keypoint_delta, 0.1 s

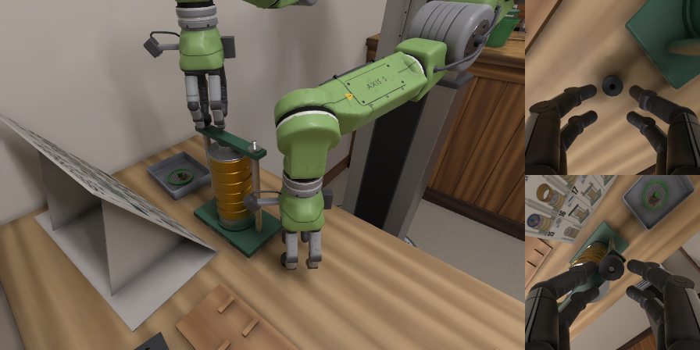R -101 226 484, 0 100 0, -2 0 100, 35, tips 18 -25 147, 18 26 147, -18 25 146, -18 -25 147. L 52 422 330, 0 100 0, -5 0 100, 38, tips 19 27 147, 18 -27 147, -18 -27 146, -18 27 147. Camera 464, -2 60 80, 100 3 0

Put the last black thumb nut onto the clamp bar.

R497501509531500505470500496t500500500i500500500m500500500r500500500 L500500500499500504500500495t500500500i500500500m500501501r500500500
